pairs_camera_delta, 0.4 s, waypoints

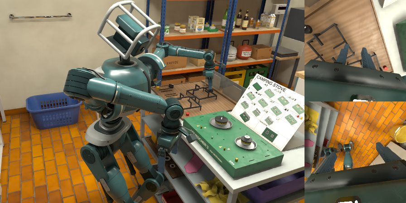R 58 210 978, -4 89 45, -44 39 -81, 110. L 383 -102 1779, 13 88 46, -27 48 -84, 36. Base. Camera 1662, 4 -89 -45

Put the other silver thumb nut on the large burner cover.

R: position x=+0 y=+0 z=+0 | L: position x=-29 y=-61 z=+111 rotation rx=+0.0 ry=-21.8 rz=-14.0 | base forward=+0 left=+0 turn_left=+0.0
